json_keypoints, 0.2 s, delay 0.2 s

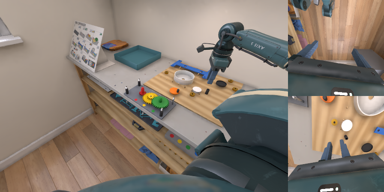R 302 -594 129, 0 1 -100, 61 -79 -1, 26. L 289 269 150, 0 0 -100, 0 100 0, 110. Base. Head -36 42. Camera 97 -49 457, 60 -44 -67, -59 -81 0
{"right": {"points": [302.7, -595.1, 248.9, 288.4, -575.6, 129.2, 316.6, -611.8, 128.7]}, "left": {"points": [289.3, 268.9, 270.3, 289.4, 333.8, 150.2, 289.4, 203.8, 150.3]}, "base": [0.0, 0.0, 0.000], "head": [-0.629, 0.730]}

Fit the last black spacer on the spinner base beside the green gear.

{"right": {"points": [308.4, -644.4, 197.5, 292.0, -628.7, 77.5, 324.3, -661.3, 77.6]}, "left": {"points": [289.5, 268.8, 270.2, 289.5, 333.8, 150.2, 289.5, 203.8, 150.3]}}
